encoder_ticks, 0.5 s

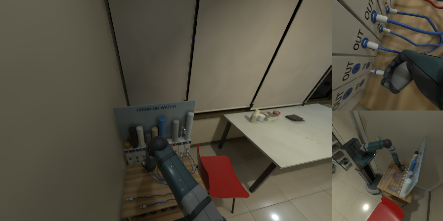R joints -23 71 94 -11 134, 606 242 833, 51 68 -53, 1 -62 -79, 0, tips 18 35 106, 19 50 109, 6 45 63. Torso joints 802. Camera 27 156 1775, 83 -16 -54, -19 -98 0
1791,2856,3114,1922,3574,0,18,35,106,19,50,109,6,45,63,802

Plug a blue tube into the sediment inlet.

1788,2869,3123,1857,3679,0,19,42,103,21,42,102,6,45,63,802
